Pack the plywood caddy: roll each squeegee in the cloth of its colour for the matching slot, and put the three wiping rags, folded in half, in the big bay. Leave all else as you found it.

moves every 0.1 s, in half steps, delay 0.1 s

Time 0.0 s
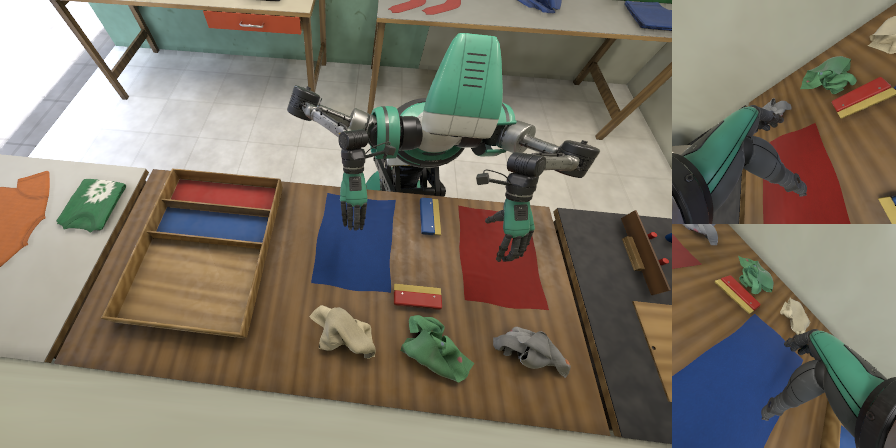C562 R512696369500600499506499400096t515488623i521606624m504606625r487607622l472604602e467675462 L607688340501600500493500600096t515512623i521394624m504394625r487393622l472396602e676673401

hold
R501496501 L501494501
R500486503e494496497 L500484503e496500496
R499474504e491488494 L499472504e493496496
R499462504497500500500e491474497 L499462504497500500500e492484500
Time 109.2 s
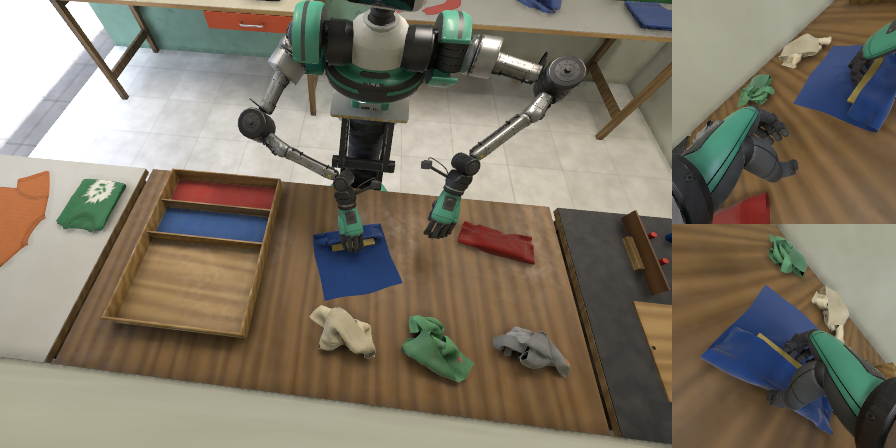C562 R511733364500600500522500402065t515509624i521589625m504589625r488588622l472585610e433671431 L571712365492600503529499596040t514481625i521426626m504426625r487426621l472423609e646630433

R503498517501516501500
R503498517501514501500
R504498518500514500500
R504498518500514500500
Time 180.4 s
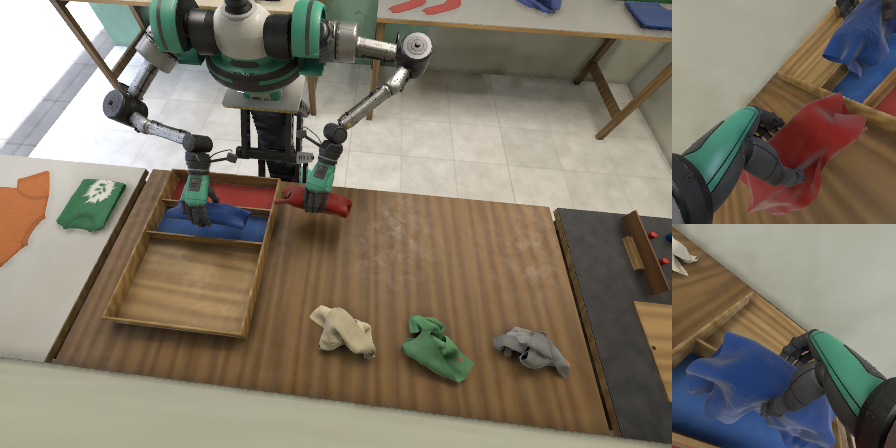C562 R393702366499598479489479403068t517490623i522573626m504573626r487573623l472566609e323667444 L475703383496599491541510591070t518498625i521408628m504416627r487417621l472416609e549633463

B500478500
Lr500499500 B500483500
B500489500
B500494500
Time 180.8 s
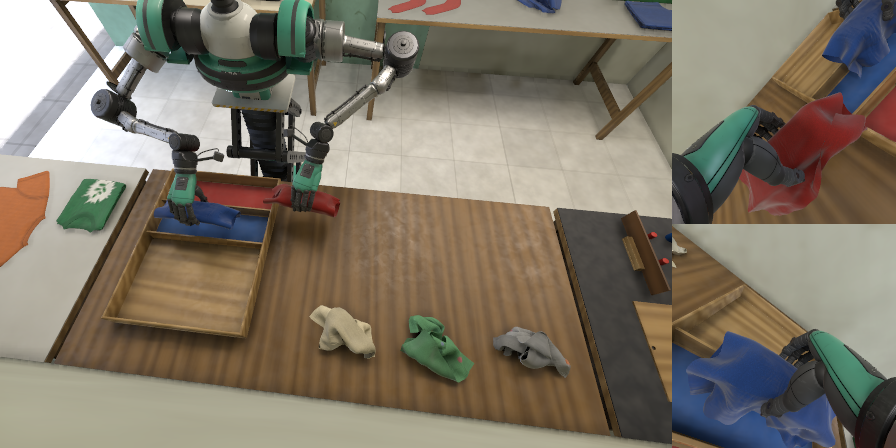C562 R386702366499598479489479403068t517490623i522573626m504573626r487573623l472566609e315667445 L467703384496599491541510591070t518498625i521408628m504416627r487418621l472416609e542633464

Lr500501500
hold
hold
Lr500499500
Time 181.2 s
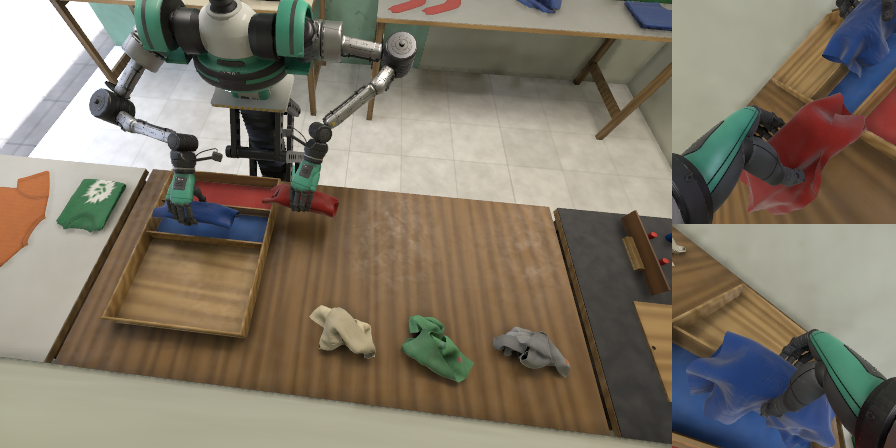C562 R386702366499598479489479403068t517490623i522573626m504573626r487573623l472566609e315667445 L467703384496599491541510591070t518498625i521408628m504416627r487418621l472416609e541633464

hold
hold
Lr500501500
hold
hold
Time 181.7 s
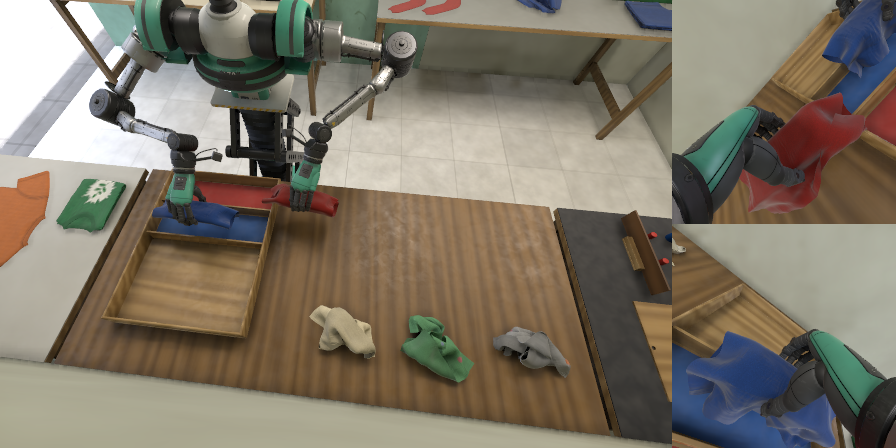C562 R386702366499598479489479403068t517490623i522573626m504573626r487573623l472566609e315667445 L467703384496599491541510591070t518498625i521408628m504416627r487418621l472416609e541633464

Lr500499500
hold
R500498500
R501500496499500501500 Lr500501500
R501502490496500501500
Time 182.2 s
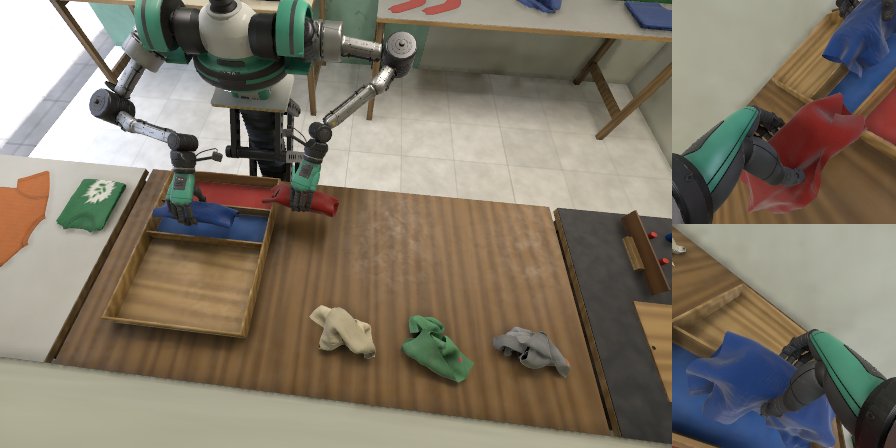C562 R386702366499598479489479403068t517490623i522573626m504573626r487573623l472566609e315667445 L467703384496599491541510591070t518498625i521408628m504416627r487417621l472416609e541633464

R501506484494500500500
R501508482493500502500 Lr500499500
R503512477490500502500
R503516477487500502500
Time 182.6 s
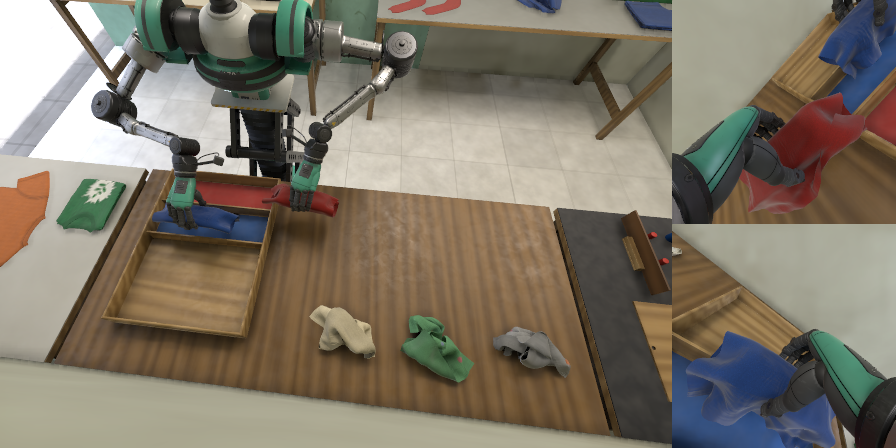C562 R386704362498596474489474404068t517490623i522573626m504573626r487573623l472566609e317668445 L467703384496599491541510591070t518498625i521408628m504416627r487417621l472416609e541633464

R503518480487502502500 Lr500501500
R503518483487502502500
R503518489487500502500
R501520496489500503500
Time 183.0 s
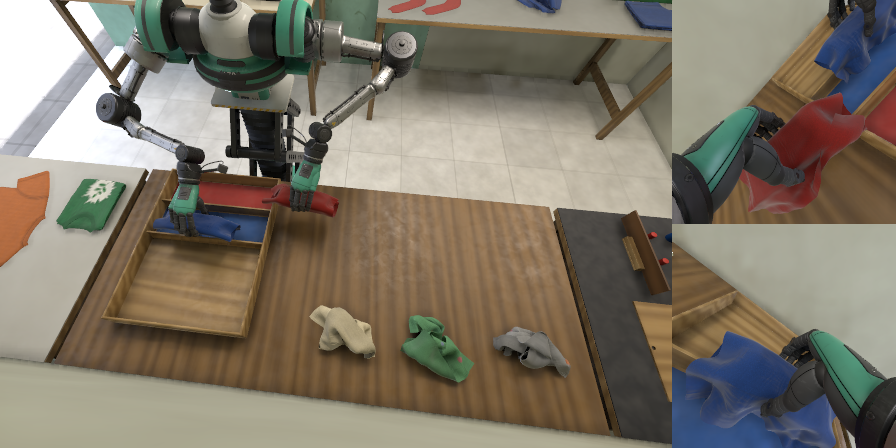C562 R386708358497594465489465407068t517491623i522573626m504573626r487573623l472566609e318671445 L467703384496599491541510591070t518498625i521408628m504416627r487418621l472416609e541633464

R500524500489500503500 Lr500499500
R500526503487500502500
R500528506487500502500
R500528508489500500500
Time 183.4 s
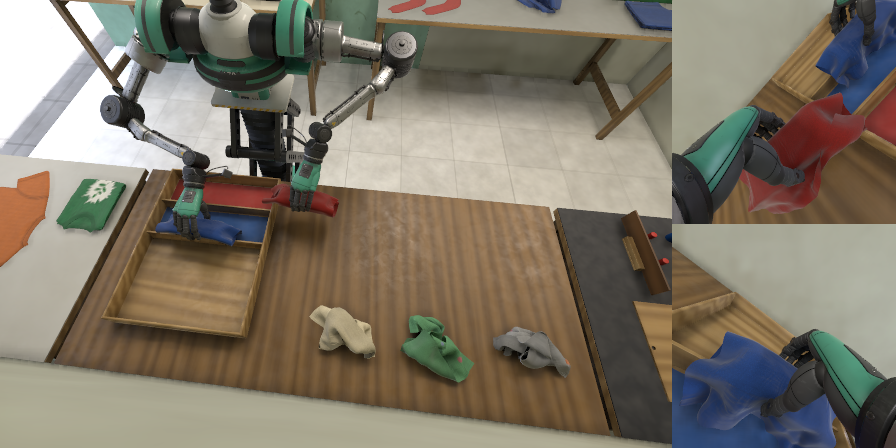C562 R386713358495590457490457410068t517491623i522573626m504573626r487573623l472566609e319674448 L467703384496599491541510591070t518498625i521408628m504416627r487417621l472416609e541633464

R502526510492500500500e500508508 Lr500501500
R502524513
R500520517
R500518523 Lr500499500
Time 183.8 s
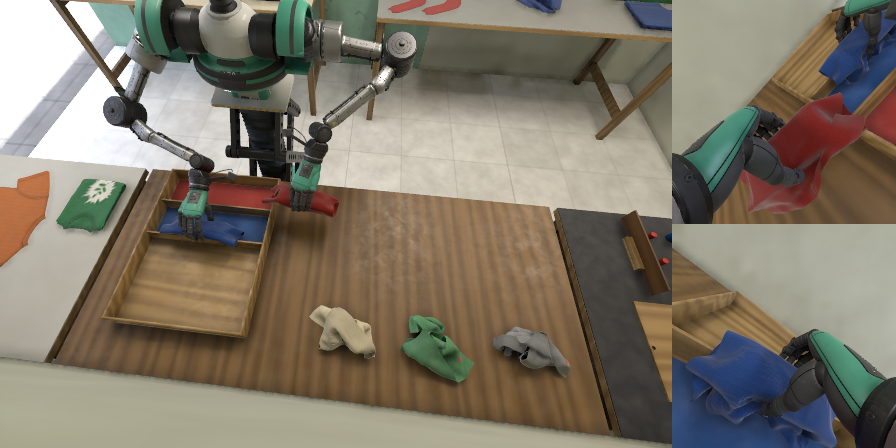C562 R387718360495589454490454412068t517491623i522573626m504573626r487573623l472566609e319676450 L467703384496599491541510591070t518498625i521408628m504416627r487418621l472416609e541633464

R502518527
R503518528503500500500
R503516525506500500500 Lr500501500
R503516523508500500500
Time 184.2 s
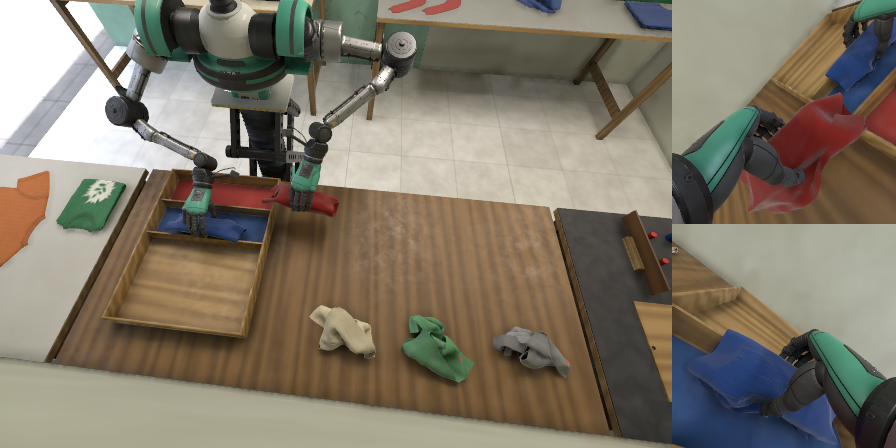C562 R387722365495589456490455411068t517491623i522573626m504573626r487573623l472566609e318677452 L467703384496599491541510591070t518498625i521408628m504416627r487417621l472416609e541633464

R502514518510500498500
R502510516508500500500 Lr500499500
R502506513506500500500
R502504510
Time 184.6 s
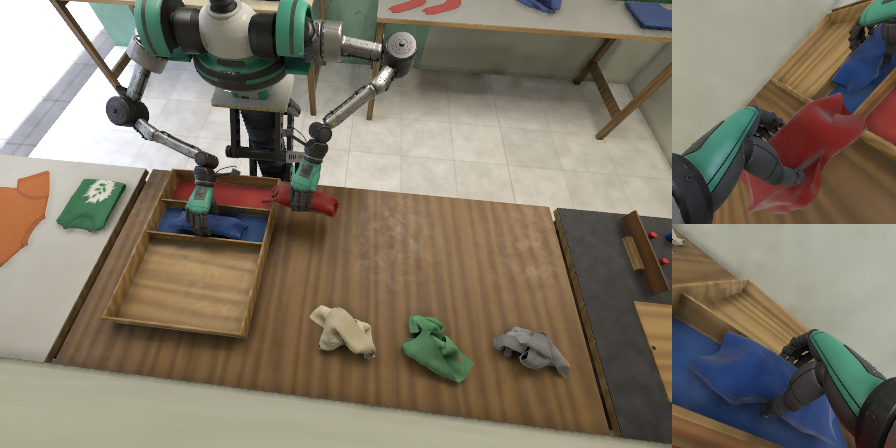C562 R388725369495592461490460409068t517491623i522573626m504573626r487573623l472566609e318678453 L467703384496599491541510591070t518498625i521408628m504416627r487418621l472416609e541633464

Lr500501500
hold
hold
Lr500499500
hold
hold
Lr500501500
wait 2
R501500501501500499500 Lr500499500
R500502503503500500500
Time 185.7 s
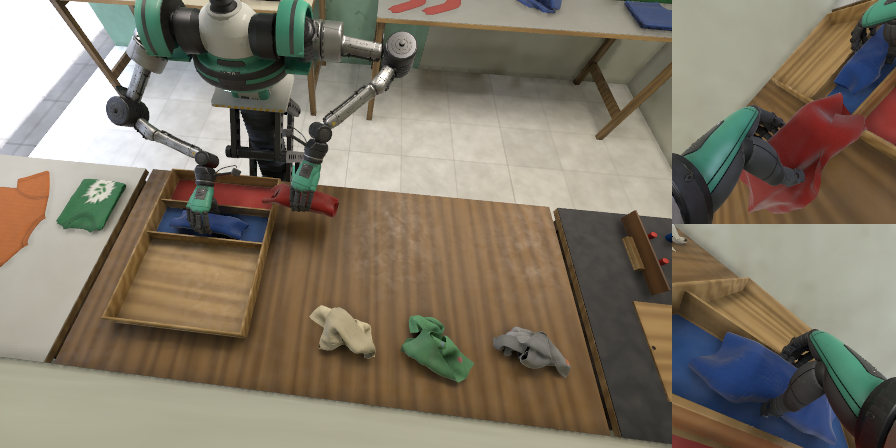C562 R388725369496592461490461409068t517491623i522573626m504573626r487573623l472566609e318678453 L467703384496599491541510591070t518498625i521408628m504416627r487418621l472416609e541633464

R500502503503500500500
R500502506506500500500 Lr500501500
R500504506507500498500
R500504506507500498500
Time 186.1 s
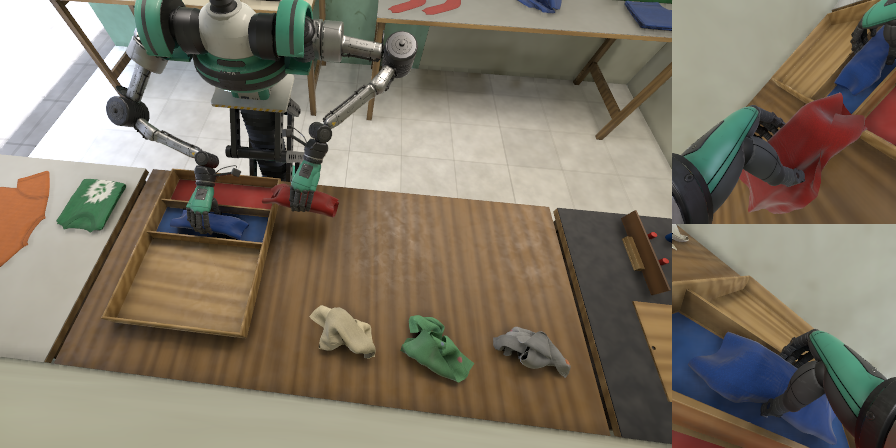C562 R388726370496593464490464407068t517491623i522573626m504573626r487573623l472566609e318678453 L467703384496599491541510591070t518498625i521408628m504416627r487418621l472416609e541633464

R500506506508500500500 Lr500499500
R500506506508500500500
R500506503508500500500
R501506501508500500500 Lr500501500
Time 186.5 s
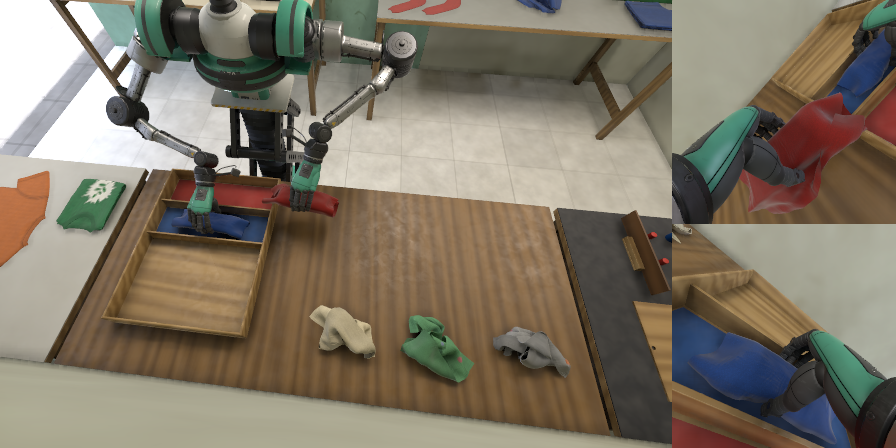C562 R388728371497595469489469406068t517491623i522573626m504573626r487573623l472566609e318678453 L467703384496599491541510591070t518498625i521408628m504416627r487417621l472416609e541633464

R501504501508500500500e501494490
R500504500508500500500
R497506500508500500500 Lr500499500
R499506501510500498500
